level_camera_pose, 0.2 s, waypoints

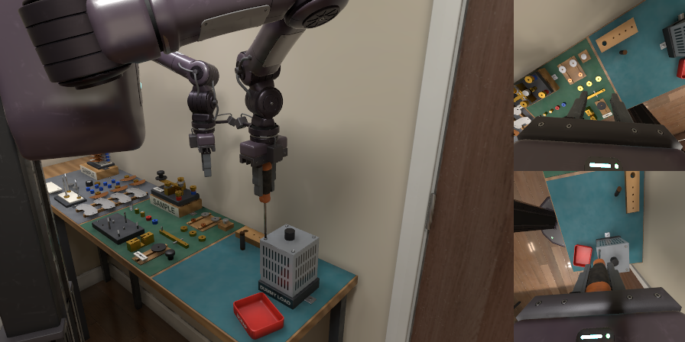R 13 355 816, 0 100 0, 72 0 69, 29. L -159 401 1069, 0 100 0, 24 0 -97, 44. Base. Camera 647, 0 36 93, 100 1 0
R503589454500600500572500569029 L460600517500600500524500403044 B500500500

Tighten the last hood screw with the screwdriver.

R503589454500600500586500551000 L460600518
